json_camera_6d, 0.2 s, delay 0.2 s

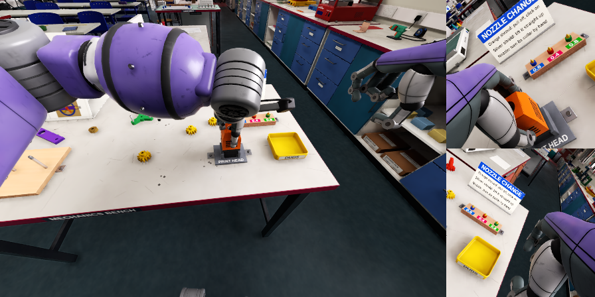R 262 -69 289, -1 59 80, -12 -80 59, 27, tips 16 18 107, 16 76 108, 6 44 74, -10 40 66. L 23 -34 427, 0 66 75, 11 74 -66, 44, tips 16 -20 124, 24 -79 126, 6 -79 125, -10 -41 64. Camera 378, 0 -66 -75
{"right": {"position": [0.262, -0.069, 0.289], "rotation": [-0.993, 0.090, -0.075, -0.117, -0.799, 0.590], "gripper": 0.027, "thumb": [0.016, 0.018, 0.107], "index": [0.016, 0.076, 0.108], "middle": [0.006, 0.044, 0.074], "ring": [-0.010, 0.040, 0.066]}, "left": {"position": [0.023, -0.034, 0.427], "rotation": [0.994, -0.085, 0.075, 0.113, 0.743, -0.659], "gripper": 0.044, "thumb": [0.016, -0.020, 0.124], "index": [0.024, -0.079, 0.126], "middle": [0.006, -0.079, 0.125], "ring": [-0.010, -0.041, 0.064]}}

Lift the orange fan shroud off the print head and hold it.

{"right": {"position": [0.262, -0.069, 0.289], "rotation": [-0.993, 0.090, -0.075, -0.117, -0.799, 0.589], "gripper": 0.027, "thumb": [0.016, 0.018, 0.107], "index": [0.016, 0.076, 0.108], "middle": [0.006, 0.044, 0.074], "ring": [-0.010, 0.040, 0.066]}, "left": {"position": [0.024, -0.049, 0.409], "rotation": [0.993, -0.087, 0.074, 0.114, 0.746, -0.656], "gripper": 0.029, "thumb": [0.020, -0.064, 0.105], "index": [0.022, -0.053, 0.118], "middle": [0.005, -0.055, 0.117], "ring": [-0.010, -0.041, 0.060]}}
